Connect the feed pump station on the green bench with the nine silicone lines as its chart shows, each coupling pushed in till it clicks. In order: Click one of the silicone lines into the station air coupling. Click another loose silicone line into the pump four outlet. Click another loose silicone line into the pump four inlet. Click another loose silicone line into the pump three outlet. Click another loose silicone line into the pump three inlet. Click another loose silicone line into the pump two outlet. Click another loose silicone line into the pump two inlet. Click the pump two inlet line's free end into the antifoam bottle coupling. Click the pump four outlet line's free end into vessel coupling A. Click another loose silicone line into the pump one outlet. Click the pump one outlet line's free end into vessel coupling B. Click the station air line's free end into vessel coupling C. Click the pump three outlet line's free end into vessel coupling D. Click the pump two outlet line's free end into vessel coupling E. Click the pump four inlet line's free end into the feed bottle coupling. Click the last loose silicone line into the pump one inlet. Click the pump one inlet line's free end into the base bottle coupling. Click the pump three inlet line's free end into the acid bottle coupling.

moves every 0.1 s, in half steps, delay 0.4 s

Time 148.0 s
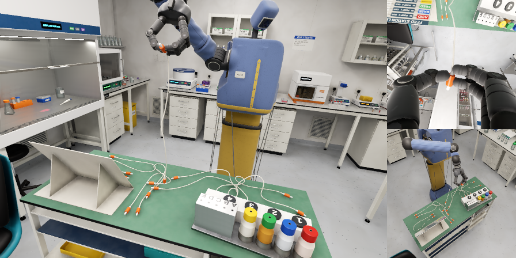C522 R474506431481587455596507473004t500485659i515510660m485513661e450435569

R503534502e485522493
R506524502e490516493
R506510502
hold
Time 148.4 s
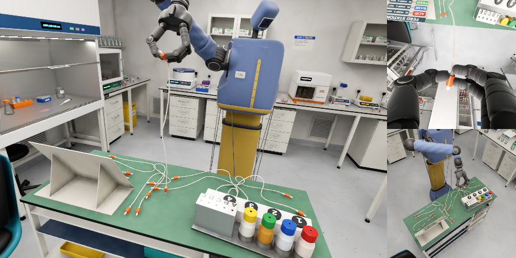C522 R475512426481587454596507473004t500485659i515510660m485513661e450437566

hold
hold
hold
hold
